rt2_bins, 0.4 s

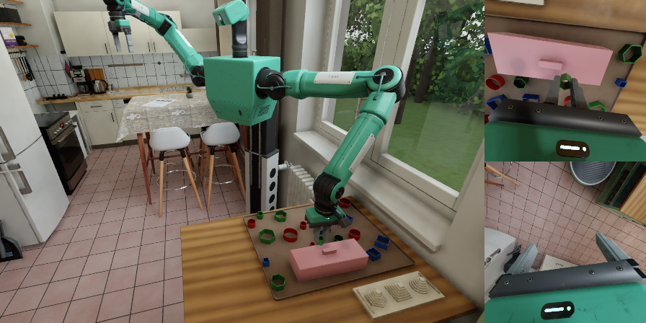R 397 -419 709, 0 0 -100, 0 100 0, 110. L 344 612 128, -1 0 -100, 77 -63 0, 19. Base. Camera 996 850 757, -66 -60 -45, -66 75 -2

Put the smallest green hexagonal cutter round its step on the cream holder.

0 128 128 128 128 128 128 0 123 199 126 128 128 137 225 128 128 128
